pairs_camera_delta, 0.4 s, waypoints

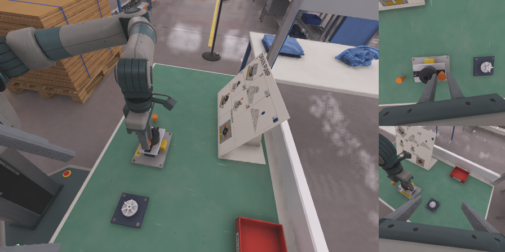R -197 102 252, 50 43 75, 28 74 -61, 128. L -145 53 583, -8 65 75, -7 75 -66, 32. Base. Camera 590, 8 -66 -75

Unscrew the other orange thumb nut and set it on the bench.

R: position x=+0 y=+0 z=+0 | L: position x=+0 y=+0 z=+1 rotation rx=-5.0 ry=+40.2 rz=+46.1 | base forward=+0 left=+0 turn_left=+0.0
